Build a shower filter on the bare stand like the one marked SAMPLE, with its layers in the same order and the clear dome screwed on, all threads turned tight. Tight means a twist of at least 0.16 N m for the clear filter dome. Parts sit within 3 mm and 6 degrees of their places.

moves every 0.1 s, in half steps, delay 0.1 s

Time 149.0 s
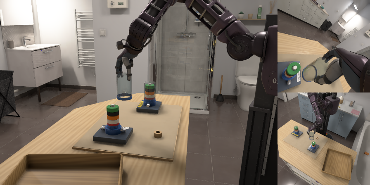C517 R482548476500600500442500582053t513507604i520572605m505572605r492535548l482534543e540469495

R457484454498474501500
R470512466500476500500
R485530482501480502500
R495534493499486503500
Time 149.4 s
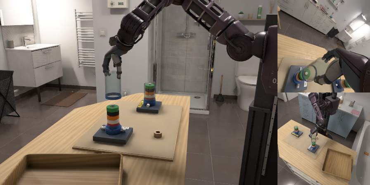C517 R474549469500600501428500570053t513507604i520572605m505572605r492535548l482534543e536472493

R501522497498492501500
hold
hold
hold
hold
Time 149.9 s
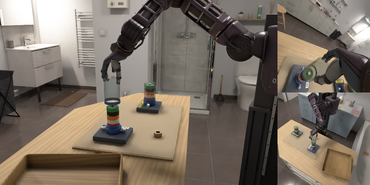C517 R474551469500600500427500568053t513507604i520572605m505572605r492535548l482534543e535474494

hold
hold
R503498501
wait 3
R502500499
R502504499
R503508501
